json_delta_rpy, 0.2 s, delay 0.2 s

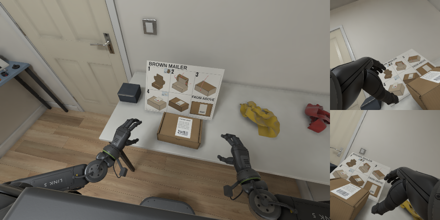R 361 -179 188, 62 36 -70, 77 -9 63, 70, tips 12 -2 104, 17 80 106, 4 81 105, -11 81 102, -23 81 89. L 385 164 179, 69 -40 -60, -63 7 -77, 70, tips 13 2 104, 17 -81 106, 3 -81 106, -10 -81 102, -23 -80 90. Base. Head 8 52. Camera 126 11 684, 61 9 -79, 14 -99 0

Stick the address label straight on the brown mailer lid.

{"left": {"position": {"x": 0.9, "y": -0.1, "z": 0.6}, "rotation": {"roll": -0.4, "pitch": 0.1, "yaw": -0.1}}}
